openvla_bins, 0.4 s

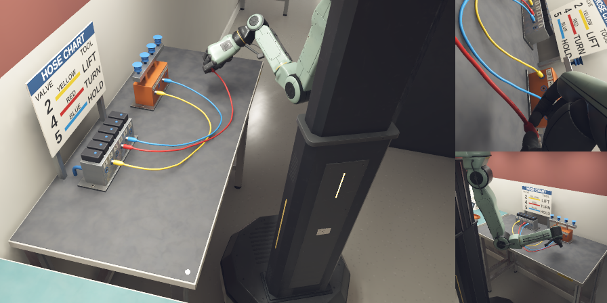R -71 -330 1636, -46 38 80, -74 35 -58, 2, tips 22 40 129, 24 68 131, 8 54 75, -13 52 68. Base. Camera 976, 5 -72 -69

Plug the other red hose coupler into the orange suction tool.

88 135 117 126 70 80 1 128 128 128 128 128 128 128 128 128 128 128 128 128 128 128
